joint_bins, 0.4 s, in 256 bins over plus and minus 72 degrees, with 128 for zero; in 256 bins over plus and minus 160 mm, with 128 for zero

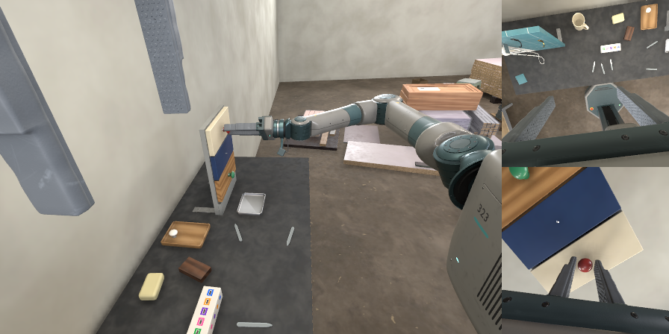R joints 63 85 -66 115 -7 -30 135, 705 -533 310, 100 -1 -1, 1 75 66, 37. L joints 154 11 -140 48 -27 115 -157, 561 199 625, 0 0 -100, 0 -100 0, 128. Torso joints 611. Base. Camera 448 355 691, 18 -84 -51, -98 -16 -8

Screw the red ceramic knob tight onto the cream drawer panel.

133 128 123 128 127 128 46 73 128 128 128 128 128 128 128 255 128 128 128 128
